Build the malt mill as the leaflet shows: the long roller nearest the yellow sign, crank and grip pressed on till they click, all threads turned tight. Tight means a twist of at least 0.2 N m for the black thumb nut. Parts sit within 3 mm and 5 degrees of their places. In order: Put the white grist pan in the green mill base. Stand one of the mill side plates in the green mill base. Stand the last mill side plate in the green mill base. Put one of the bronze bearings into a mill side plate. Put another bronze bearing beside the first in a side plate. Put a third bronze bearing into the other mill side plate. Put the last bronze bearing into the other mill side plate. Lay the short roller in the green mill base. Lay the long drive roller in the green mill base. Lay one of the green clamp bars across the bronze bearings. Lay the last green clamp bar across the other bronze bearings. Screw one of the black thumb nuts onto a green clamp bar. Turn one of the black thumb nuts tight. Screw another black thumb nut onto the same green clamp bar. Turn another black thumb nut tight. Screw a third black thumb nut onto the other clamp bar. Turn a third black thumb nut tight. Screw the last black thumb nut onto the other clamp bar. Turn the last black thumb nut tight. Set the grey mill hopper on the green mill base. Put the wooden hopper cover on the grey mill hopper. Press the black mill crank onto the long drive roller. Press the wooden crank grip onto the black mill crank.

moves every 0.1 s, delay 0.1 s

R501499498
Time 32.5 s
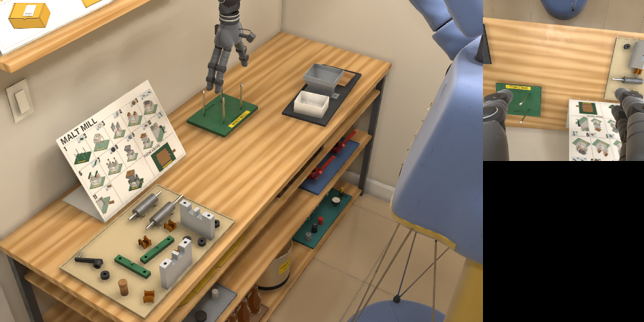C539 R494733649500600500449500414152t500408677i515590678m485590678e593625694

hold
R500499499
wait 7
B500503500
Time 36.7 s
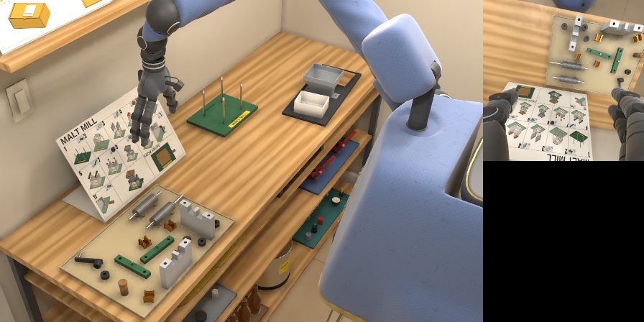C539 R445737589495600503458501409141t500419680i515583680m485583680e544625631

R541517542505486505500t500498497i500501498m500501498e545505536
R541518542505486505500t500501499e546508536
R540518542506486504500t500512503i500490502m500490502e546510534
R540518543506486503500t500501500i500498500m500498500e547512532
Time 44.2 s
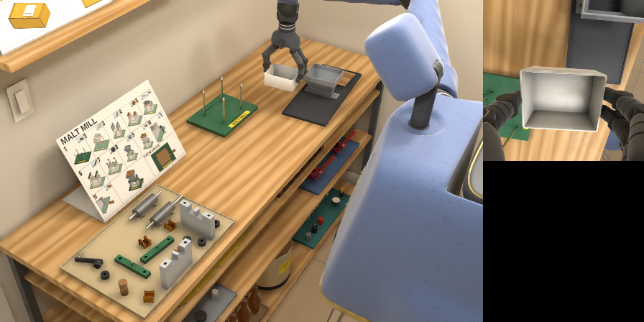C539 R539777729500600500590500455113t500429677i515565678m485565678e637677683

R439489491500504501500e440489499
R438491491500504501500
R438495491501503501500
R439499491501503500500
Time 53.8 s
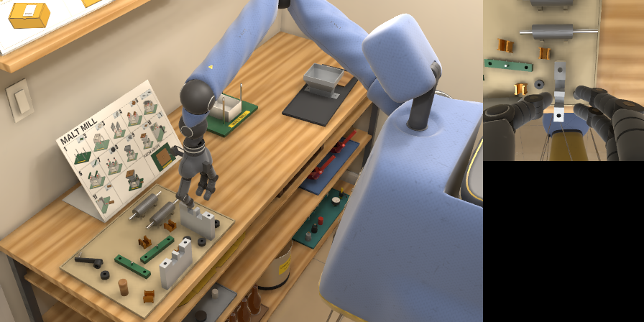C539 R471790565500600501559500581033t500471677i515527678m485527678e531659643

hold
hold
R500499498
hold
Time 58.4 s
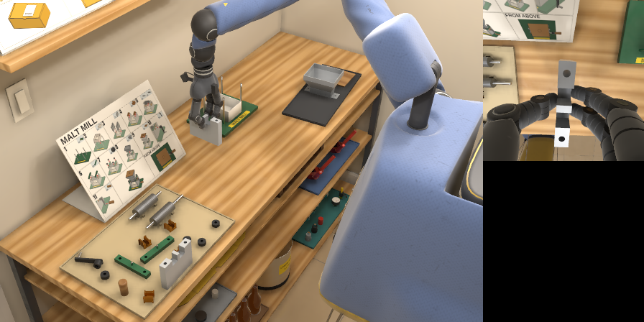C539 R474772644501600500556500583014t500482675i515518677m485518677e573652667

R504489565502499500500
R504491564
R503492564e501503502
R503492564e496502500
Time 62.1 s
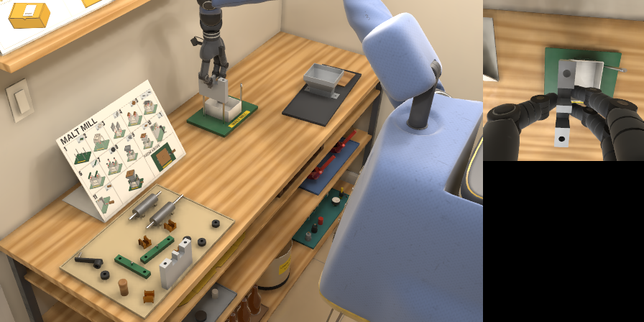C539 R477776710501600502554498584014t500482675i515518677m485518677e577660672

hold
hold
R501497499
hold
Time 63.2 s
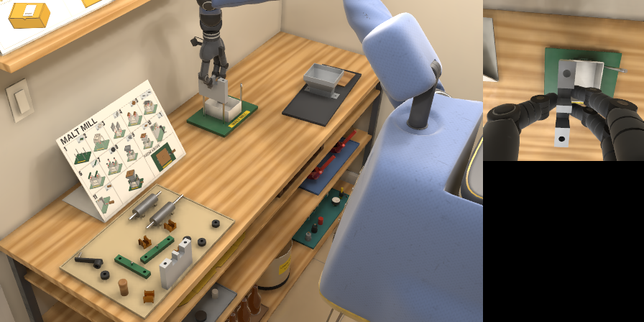C539 R477777710501600502554498584014t500482675i515518677m485518677e577660672

R500505498
R501514499
R501522499
R501530498e495527507
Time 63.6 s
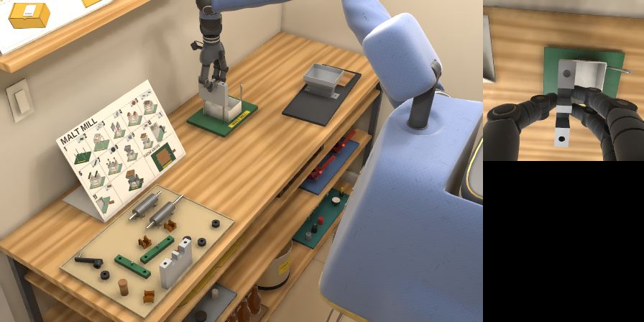C539 R477782710501600502554498584014t500482675i515518677m485518677e576662672

R500535498e495533508
R501534499500500501500
R501526498
R501515498
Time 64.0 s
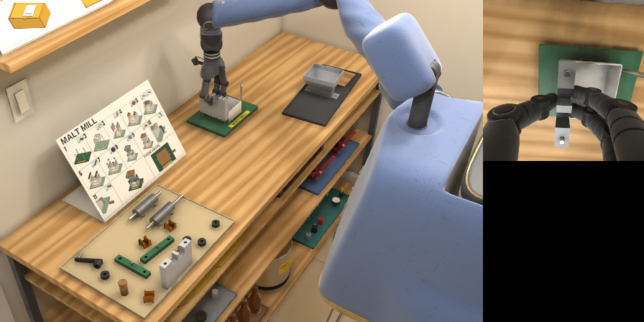C539 R477798710501600501554498584014t500482675i515518677m485518677e575673675

R501508498
hold
hold
R500499499t500517493i500485494m500485494
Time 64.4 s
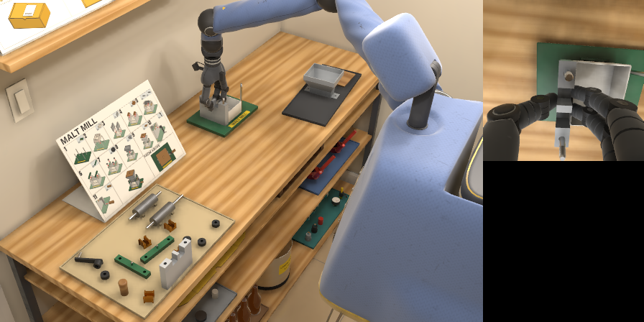C539 R477802710500600502554498584014t500482675i515518677m485518677e575676676

Rt500506498i500495498m500495498
Rt500499500i500501500m500501500
Rt500498500i500502500m500502500
Rt500497500i500503500m500503500
Rt500496500i500504500m500504500
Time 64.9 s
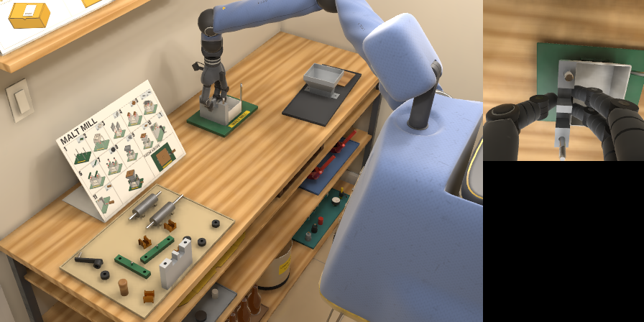C539 R477802710500600502554498584018t500480675i515520678m485520678e575676676

Rt500494500i500505500m500506500
Rt500495500i500504500
Rt500496501i500503500
hold
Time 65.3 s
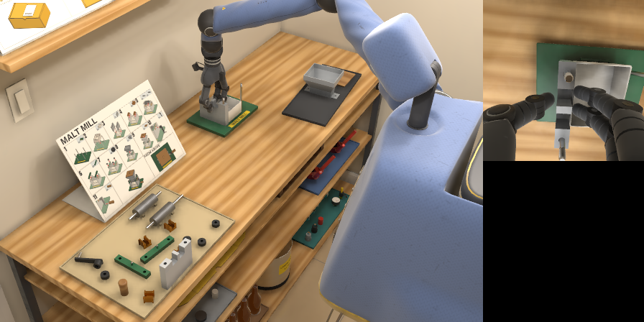C539 R477802710500600502554498584029t500474676i515525678m485525678e575676676

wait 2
R501497498
R501492498
R500484498
R500471498
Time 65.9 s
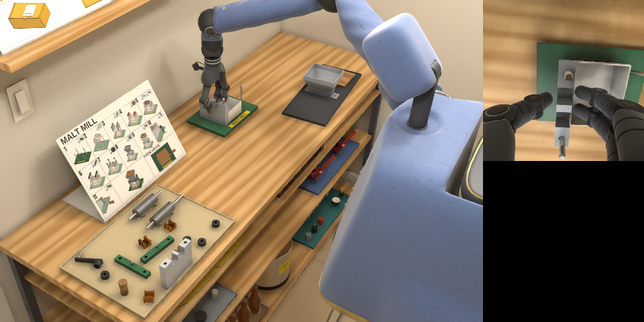C539 R477801710500600502554498584032t500472676i515527678m485527678e575676676

R500461495500499500500
R499457480500495499500
R497460463500491499500
R494473447500488499500e499482494
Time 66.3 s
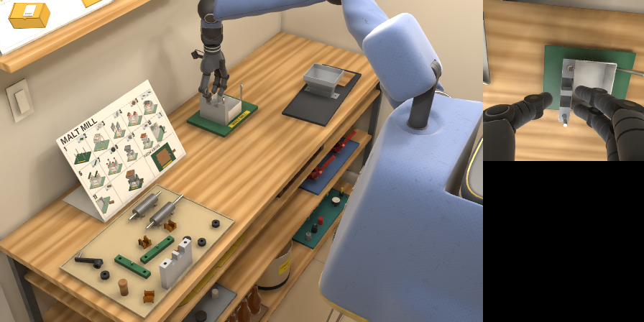C539 R476787707500600502551498586032t500472676i515527678m485527678e578668675

R494488438499486499500e496487494
R493497434499485499500e491491494
R493499434499484499500
R493501433499484499500
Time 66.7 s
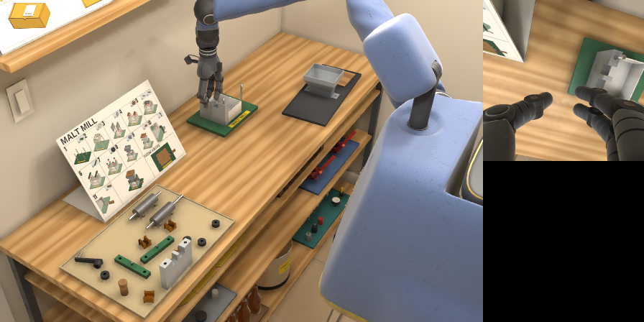C539 R474780682500600502533498594032t500472676i515527678m485527678e578660672

R494501433499484500500
R494501433499485500500
R494502433499485500500e479496490
R493503434499484499500e475496488
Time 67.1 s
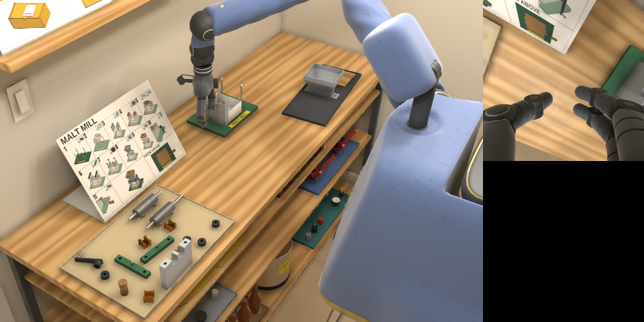C539 R471780654500600502510498599032t500472676i515527678m485527678e573657669

R493502434498484499500e474498488
R493503433498484500500e473498486
R493503434499485500500
R493502434499485500500
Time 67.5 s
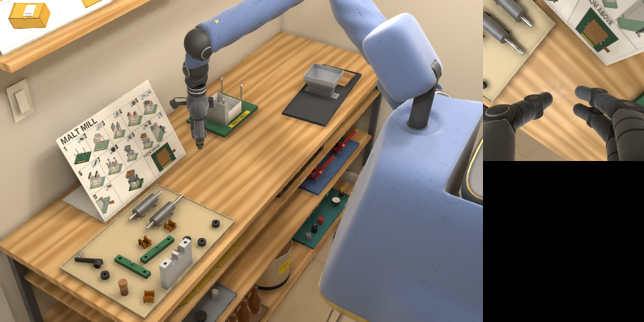C539 R469782626500600502486498599032t500472676i515527678m485527678e562654663

R493503435499485500500
R494503434499485500500
R494503434499484500500e465498475
R493503434499484500500e464498472
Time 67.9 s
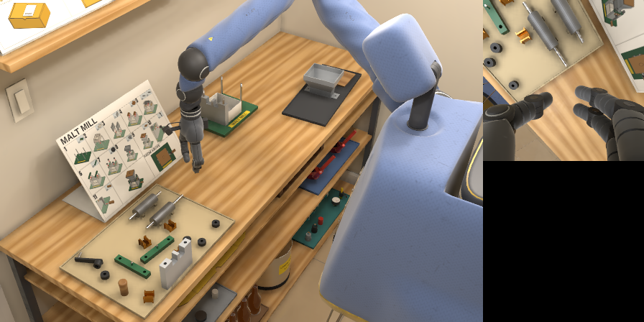C539 R466784597500600501464499593032t500472676i515527678m485527678e547653654

R494503434499485500500e463500470
R494503434499485500500
R494503435499485500500
R494504435499484500500
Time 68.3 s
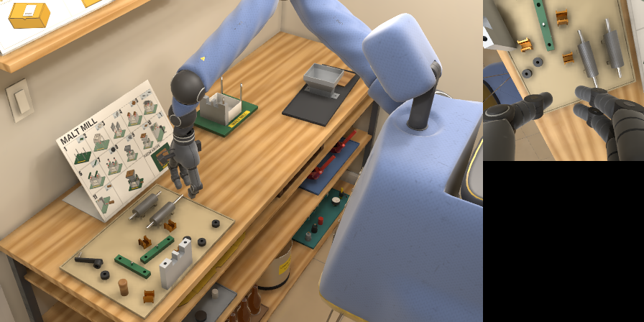C539 R463786569500600501443499582032t500472676i515527678m485527678e531652639

R493503435499484500500
R494504435499485500500e466502457
R494504436499486500500
R495503444500487500500
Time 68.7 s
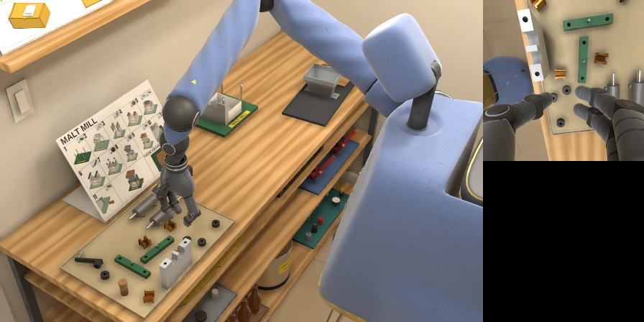C539 R461788541500600500425500567032t500472676i515527678m485527678e515652621

R496503455500489501500
R497503469499493501500
R499502482499496500500
R500501492
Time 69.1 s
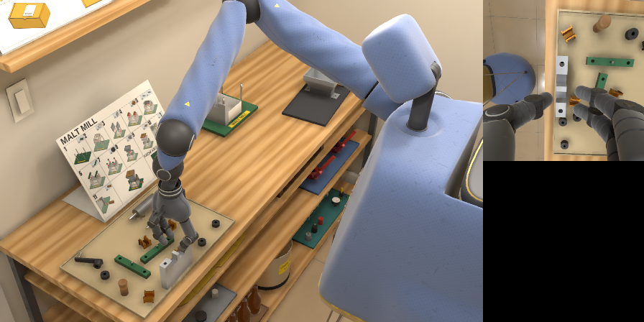C539 R459790521500600501416500554032t500472676i515527678m485527678e505653606

hold
hold
hold
hold
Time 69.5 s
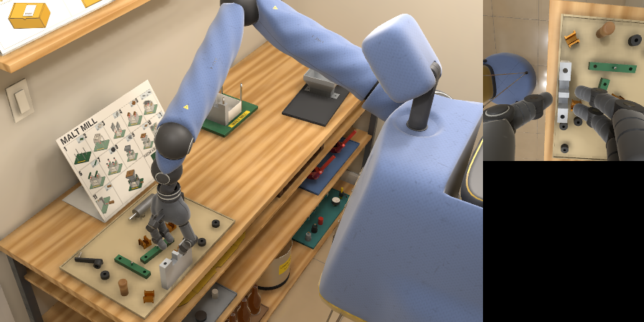C539 R458790519500600500415500553032t500472676i515527678m485527678e504654604

hold
R500500499
hold
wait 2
R501502500
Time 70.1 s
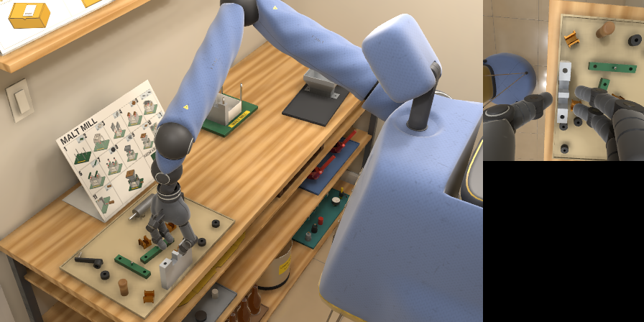C539 R458790519500600500415500553032t500472676i515527678m485527678e504654605

R502507501
R502514501500499500500
R501519500
R501522499
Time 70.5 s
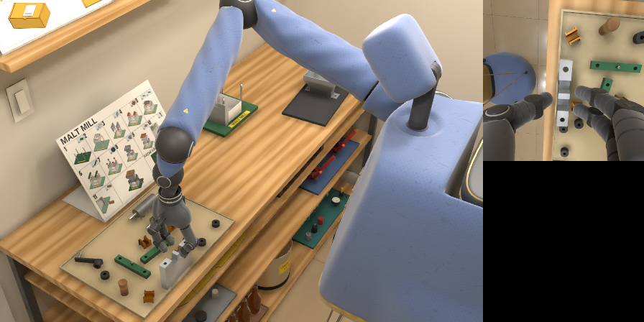C539 R459795520500600500415501552032t500472676i515527678m485527678e504656605

R501522499
R501516499
R500509499
hold
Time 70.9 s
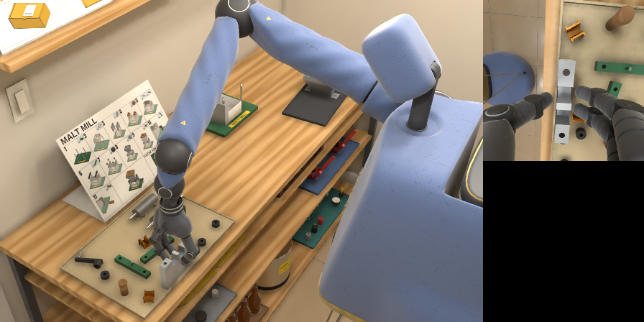C539 R459803520501600500415501552032t500472676i515527678m485527678e501662605

hold
R500499499
hold
Rt500504500i500497500m500497500
R501499498t500512500i500489500m500489500
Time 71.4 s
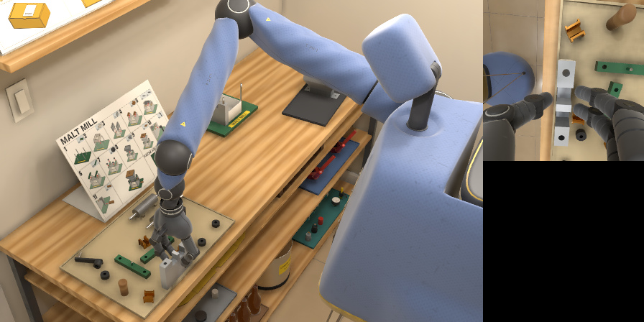C539 R459804520500600500414500552032t500472676i515527678m485527678e501663605

hold
Rt500503499i500498500m500498500
Rt500509496i500493497m500493497
Rt500519491i500486494m500486494
R500498499t500524488i500481492m500481492
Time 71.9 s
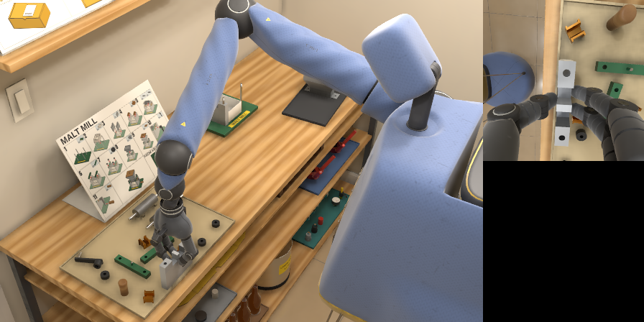C539 R459804520500600500415500552017t500481676i515520678m485520678e501663605

R500493500
R501485502500501500500t500523489i500480492m500480492
R503473510500503500500
R505464521500505500500
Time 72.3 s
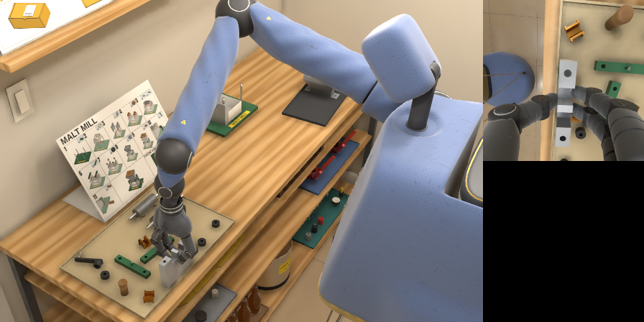C539 R459802521500600500415500552014t500483675i515519677m485519677e502662606

R507461538500508500500
R509463550500510500500e536477539
R510469558501512500500e539480541
R510474560501513499500e540487542
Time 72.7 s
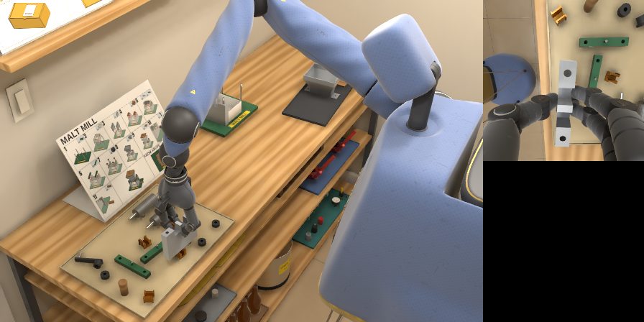C539 R462787536500600500421500561014t500483675i515519677m485519677e514652619

R510479560500513499500e540491540
R510481562501514500500
R511483563501514500500
R512485562501514499500
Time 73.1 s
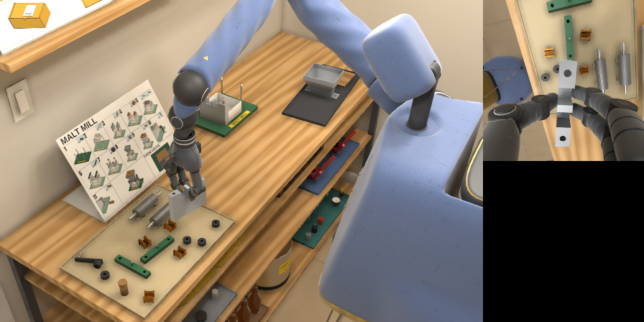C539 R466778564500600500435500576014t500483675i515519677m485519677e532646637

R511487564501514499500e541499532
R511488563501514500500e541500529
R511489563501514500500e540501526
R511490563501514500500e538504524
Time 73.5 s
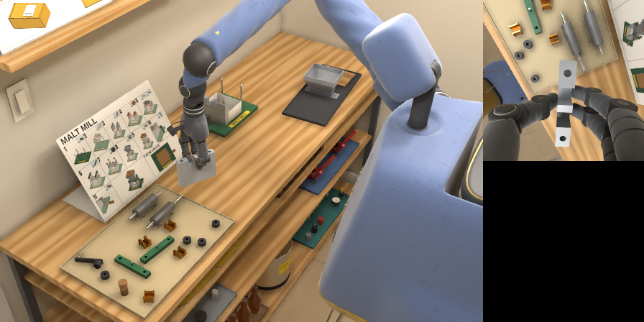C539 R470773592500600500453500588014t500483675i515519677m485519677e551646653

R510490564501514500500e537504522
R511491564501514500500e534505519
R511491564501514500500e533505517
R511492563501514500500e530506515
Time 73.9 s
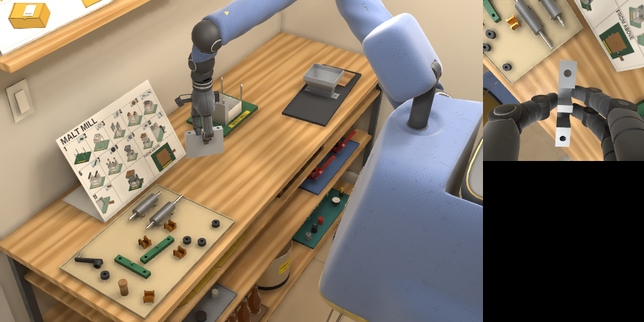C539 R475770621500600500473500596014t500483675i515519677m485519677e568647663

R511493564502514500500e526507513
R511493564502513500500e523509512
R511494564502514500500e521508510
R511494564501514500500e517507508
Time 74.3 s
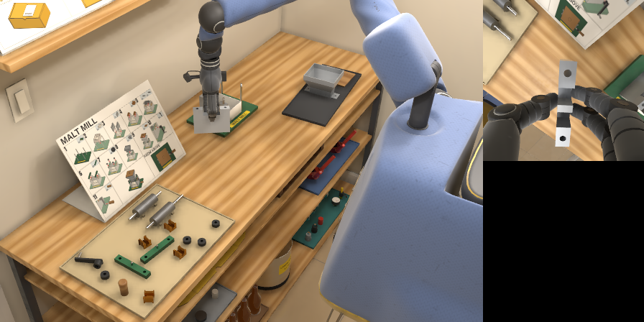C539 R479768649501600500493500600014t500483675i515519677m485519677e582650669

R511495563501514500500e514507507
R511495563502514500500
R511495563502514500500
R511495564502514500500
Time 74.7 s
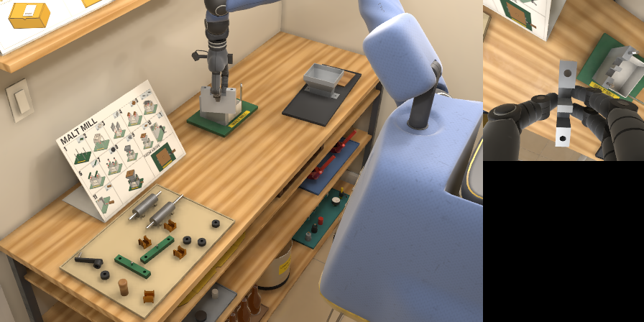C539 R484767678501600500514500599014t500483675i515519677m485519677e589653673

R511496564502514500500
R511497563502514500500e494509502
R510498563502514500500e489509501
R510498562502513500500e484512501
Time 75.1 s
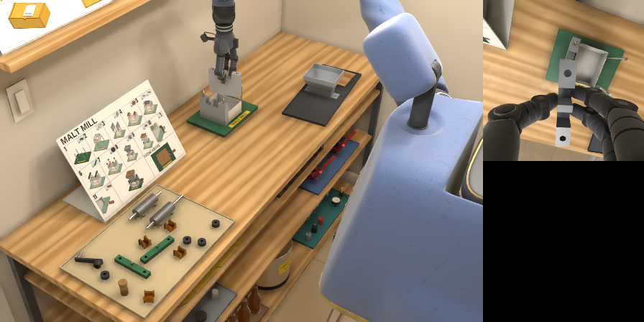C539 R489767706501600500535499594014t500483675i515519677m485519677e591656675

R509498554502512500500e482513500
R507500544502510500500t500522490e481513499
R504500528502506500500
R502500514502503500500
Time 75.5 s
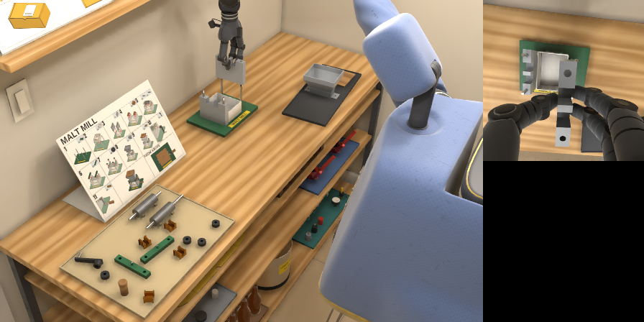C539 R492768731501600500552499586014t500483675i515519677m485519677e585661675

R500499505
R500497501
hold
R500497498501500500500
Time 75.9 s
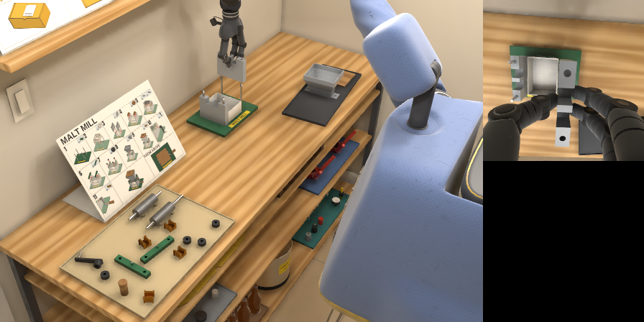C539 R493769736502600502554498584014t500482675i515519677m485519677e584662675

hold
hold
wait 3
R500495498
hold
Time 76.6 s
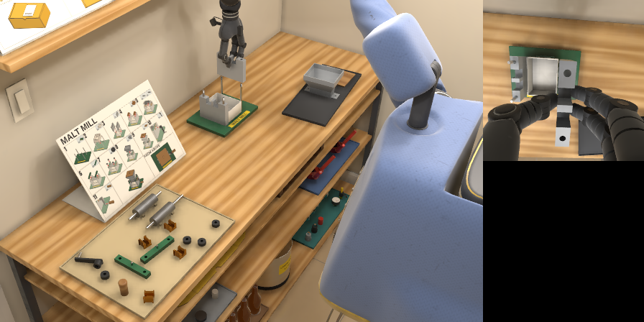C539 R493769736502600502554497584014t500482675i515519677m485519677e584662675

hold
hold
R501498497
R501500497
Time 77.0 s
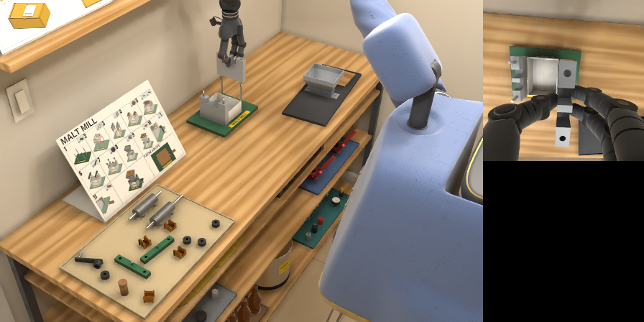C539 R493769735502600502554497584014t500482675i515519677m485519677e584662675

R501501497
R501502497
R501502497
R501502498
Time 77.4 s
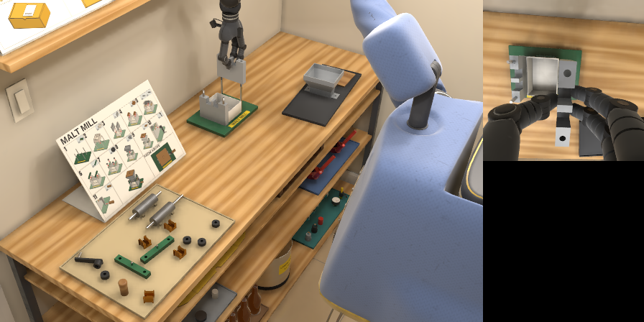C539 R493771735502600502554497584014t500482675i515519677m485519677e584663675

R501502498
R501503498
R501503498
R501502498
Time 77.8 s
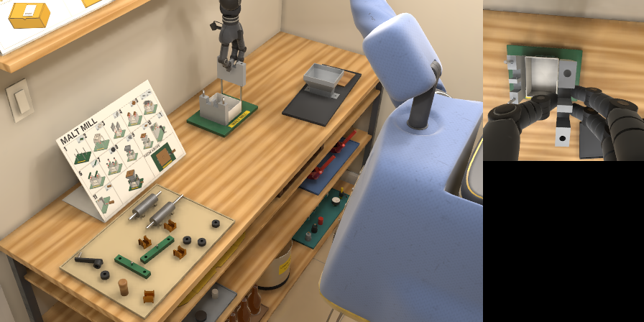C539 R493774735502600502554497584014t500482675i515519677m485519677e584664676

R501500498
R501499499
R500498498
R499497497
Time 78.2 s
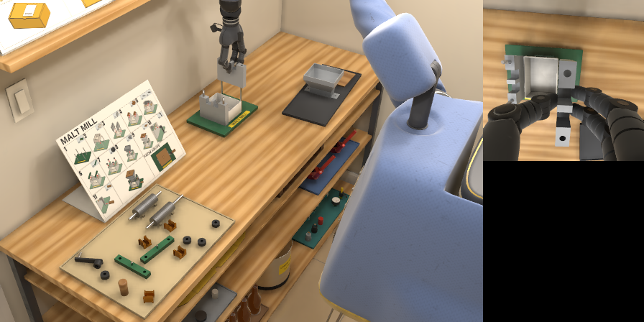C539 R493775735502600502554497584014t500482675i515519677m485519677e584665676

hold
R500498499
R501498499
R502498497
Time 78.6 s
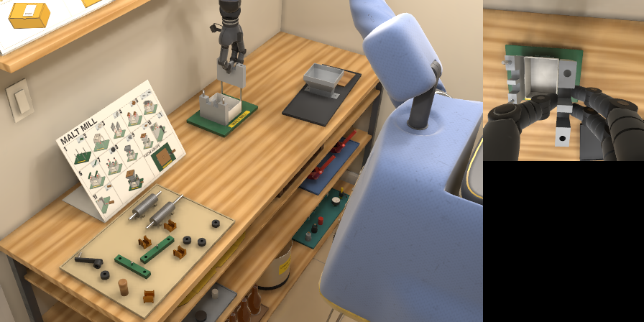C539 R493776735502600502554497584014t500482675i515519677m485519677e584665676

hold
R500496498
R500497499
R500498498
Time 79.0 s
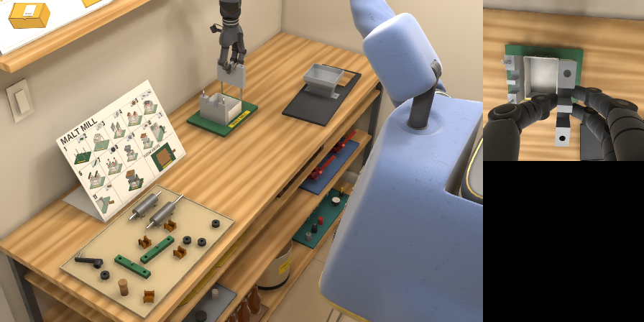C539 R493776735501600502554497584014t500482675i515519677m485519677e585665676

hold
hold
hold
R501500498
R501506498
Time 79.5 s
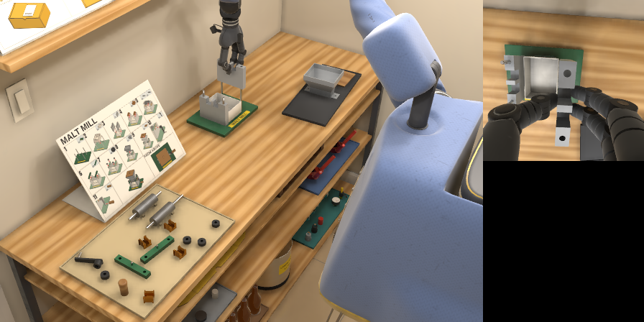C539 R493776735502600502554497584014t500482675i515519677m485519677e584665676

R501515498t500521490i500480491m500480491
R500523499
R500531498
R500535498
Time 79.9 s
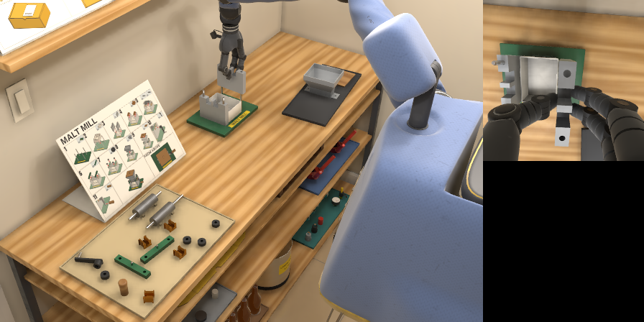C539 R493784735502600502554497584014t500482675i515518677m485518677e584669677

R501532498
R501526498501500501500
R501516497
R501509497
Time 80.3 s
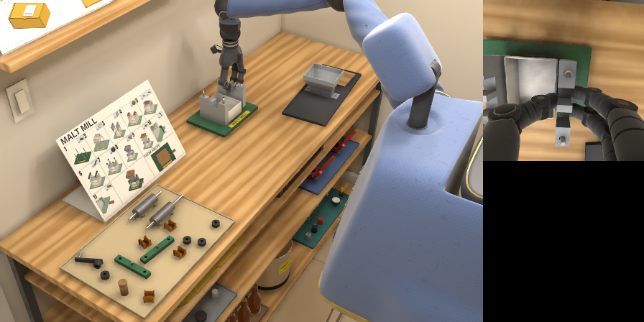C539 R493799735502600503554497584014t500482675i515519677m485518677e583677679

R501502498
hold
hold
R501498498t500516494i500484494m500484494
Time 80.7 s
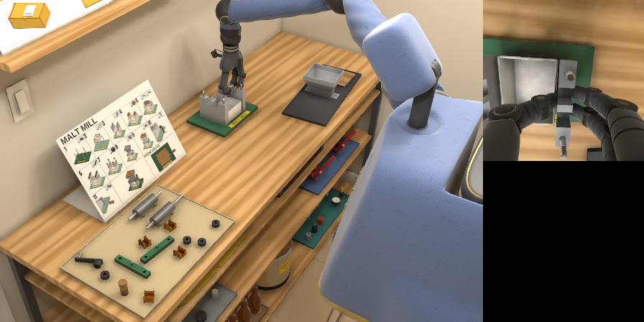C539 R493802735501600503554497584014t500482675i515519677m485519677e583679679

Rt500505498i500495498m500495498
Rt500499500i500501500m500501500
Rt500498500i500502500m500502500
Rt500497500i500502500m500502500
Rt500496500i500503500m500503500
Rt500493500i500505500m500506500
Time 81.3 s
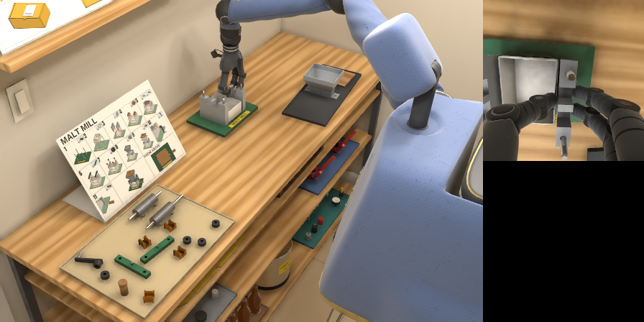C539 R493802735501600503554497584020t500479675i515522678m485522678e583679679

Rt500494501m500504500
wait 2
Rt500499500m500501500
Rt500499500
R500497498
R500492498
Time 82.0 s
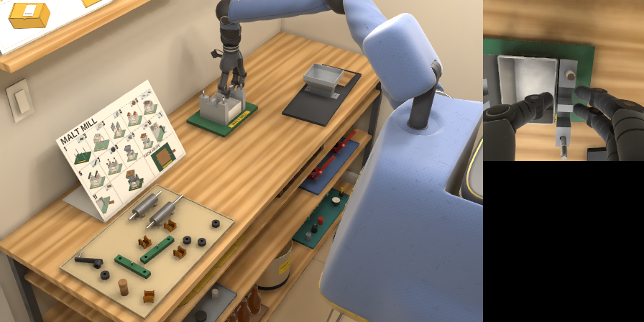C539 R493802735501600503554497584032t500472676i515527678m485527678e583679679

R500485498
R501472497
R500462494500499500500e498481495
R497455480500496500500e501477495
